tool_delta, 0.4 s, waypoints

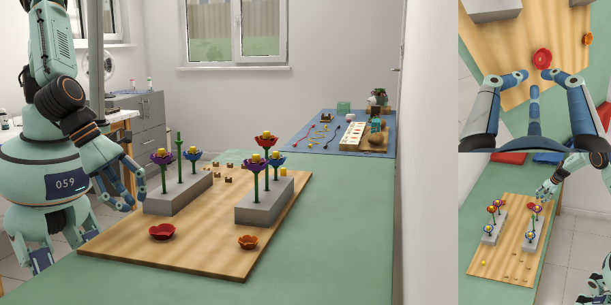R -215 314 853, 50 86 -4, 38 -26 -89, 25, tips 0 -20 147, 18 10 147, -18 10 146. Base. Camera 406, -1 25 97, 100 3 0

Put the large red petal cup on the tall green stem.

R498506517500502500500i500500500m500500500
